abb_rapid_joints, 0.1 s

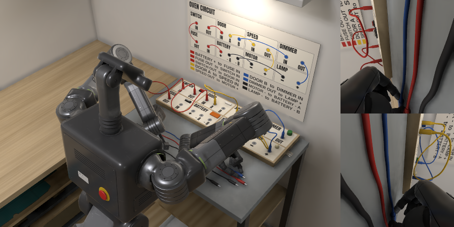R joints 106 12 -135 120 54 -109 98, 407 -214 11, -1 -82 -57, 100 -3 3, 5, tips 14 33 124, 15 61 126, 6 44 74, -10 40 66, -21 39 59. L joints 103 23 -135 125 42 -112 91, 407 260 11, 2 82 -57, -100 0 -3, 4, tips 14 -34 125, 15 -61 126, 7 -43 74, -10 -40 66, -22 -39 60. Torso joints 223. Base. Camera -477 -747 1186, 54 53 -65, 67 -74 -5
T_ROB_R: MoveAbsJ [105.6,11.7,-135.0,120.0,54.5,-109.5,97.5], vmax, fine, tool0;
T_ROB_R: g_MoveTo 4.7;
T_ROB_R: Set_thumb [14.1,32.5,124.1];
T_ROB_R: Set_index [15.4,60.8,125.6];
T_ROB_R: Set_middle [6.5,43.7,74.3];
T_ROB_R: Set_ring [-10.1,40.1,66.0];
T_ROB_R: Set_little [-21.2,39.2,59.2];
T_ROB_L: MoveAbsJ [102.8,23.4,-134.5,125.0,42.4,-112.2,91.3], vmax, fine, tool0;
T_ROB_L: g_MoveTo 3.5;
T_ROB_L: Set_thumb [13.9,-33.6,124.6];
T_ROB_L: Set_index [15.3,-60.9,126.0];
T_ROB_L: Set_middle [6.5,-43.3,74.3];
T_ROB_L: Set_ring [-10.1,-39.9,66.3];
T_ROB_L: Set_little [-21.7,-38.7,59.7];
Set_torso [223.4];
Set_base [0.0,0.0,0.0];

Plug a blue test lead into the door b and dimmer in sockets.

T_ROB_R: MoveAbsJ [105.5,11.8,-135.1,120.0,54.5,-109.3,97.6], vmax, fine, tool0;
T_ROB_R: g_MoveTo 0.0;
T_ROB_R: Set_thumb [15.5,36.6,124.1];
T_ROB_R: Set_index [16.4,55.9,125.6];
T_ROB_R: Set_middle [6.4,43.8,74.4];
T_ROB_R: Set_ring [-10.2,40.4,65.5];
T_ROB_R: Set_little [-21.5,39.5,58.9];
T_ROB_L: MoveAbsJ [102.8,23.4,-134.7,125.0,42.3,-112.1,91.4], vmax, fine, tool0;
T_ROB_L: g_MoveTo 0.0;
T_ROB_L: Set_thumb [15.4,-39.0,124.6];
T_ROB_L: Set_index [16.3,-53.8,125.6];
T_ROB_L: Set_middle [6.5,-43.3,74.4];
T_ROB_L: Set_ring [-10.2,-40.0,66.5];
T_ROB_L: Set_little [-21.4,-38.8,58.9];
